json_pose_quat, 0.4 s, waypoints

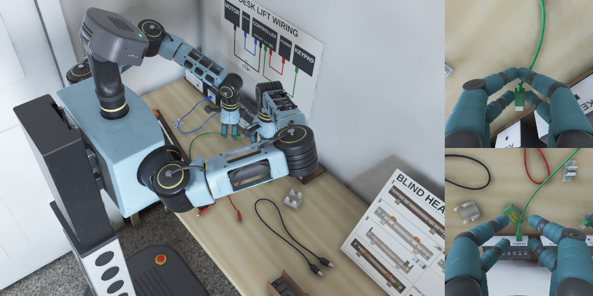R 469 -99 150, 0 0 -100, 0 100 0, 23, tips 19 -20 131, 19 20 131, -19 20 131, -19 -20 131. L 491 103 40, 1 0 -100, 70 71 0, 0, tips 19 4 130, 19 -7 130, -19 -12 130, -19 15 131. Base. Camera -211 -781 1142, 42 55 -72, 80 -60 0
{"right": {"position": [0.469, -0.099, 0.150], "rotation": [0.000, -0.001, 1.000, 0.002], "gripper": 0.023, "thumb": [0.019, -0.020, 0.131], "index": [0.019, 0.020, 0.131], "middle": [-0.019, 0.020, 0.131], "ring": [-0.019, -0.020, 0.131]}, "left": {"position": [0.491, 0.103, 0.040], "rotation": [0.003, 0.378, 0.926, 0.000], "gripper": 0.000, "thumb": [0.019, 0.004, 0.130], "index": [0.019, -0.007, 0.130], "middle": [-0.019, -0.012, 0.130], "ring": [-0.019, 0.015, 0.131]}, "base": [0.000, 0.000, 0.000]}

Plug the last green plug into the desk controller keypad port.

{"right": {"thumb": [0.019, -0.019, 0.131], "index": [0.019, 0.020, 0.132], "ring": [-0.019, -0.021, 0.131]}, "left": {"position": [0.485, 0.131, 0.054], "rotation": [0.004, 0.088, 0.996, 0.001], "index": [0.019, -0.007, 0.129], "middle": [-0.019, -0.009, 0.129], "ring": [-0.019, 0.011, 0.130]}}
